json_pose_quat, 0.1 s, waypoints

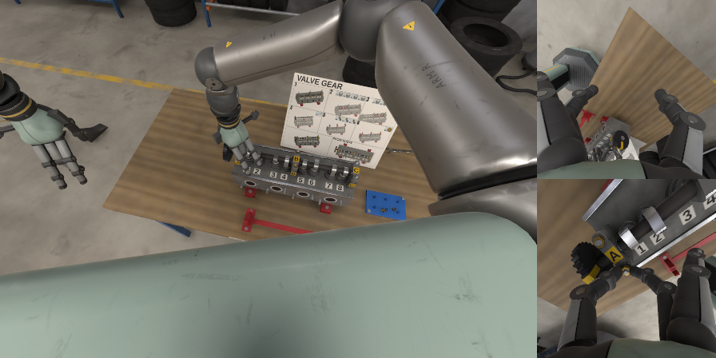R 514 48 200, 0 0 -100, -81 -58 0, 8, tips 0 -15 145, 23 88 141, 0 11 146, -23 85 142. L 491 453 315, 0 1 -100, 99 16 0, 83, tips 0 52 145, 23 -102 130, 0 -49 146, -23 -102 129. Base. Camera 118 -5 780, 44 -6 -90, -13 -99 0
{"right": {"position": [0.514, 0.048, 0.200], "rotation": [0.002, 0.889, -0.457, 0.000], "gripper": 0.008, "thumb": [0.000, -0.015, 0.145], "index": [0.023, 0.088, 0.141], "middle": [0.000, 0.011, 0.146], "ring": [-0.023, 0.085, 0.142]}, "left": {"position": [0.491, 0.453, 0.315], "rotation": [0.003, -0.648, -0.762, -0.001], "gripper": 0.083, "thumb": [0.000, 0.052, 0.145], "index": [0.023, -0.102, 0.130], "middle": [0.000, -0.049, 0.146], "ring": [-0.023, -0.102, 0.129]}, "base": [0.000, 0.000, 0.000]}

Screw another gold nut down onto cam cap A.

{"right": {"position": [0.515, 0.047, 0.200], "rotation": [0.000, 0.600, -0.800, 0.002], "gripper": 0.000, "thumb": [0.000, -0.004, 0.141], "index": [0.023, 0.089, 0.140], "middle": [0.000, -0.003, 0.140], "ring": [-0.023, 0.080, 0.145]}, "left": {"position": [0.490, 0.453, 0.315], "rotation": [0.004, -0.645, -0.765, -0.002], "gripper": 0.084, "ring": [-0.023, -0.102, 0.130]}, "base": [0.000, 0.000, 0.001]}
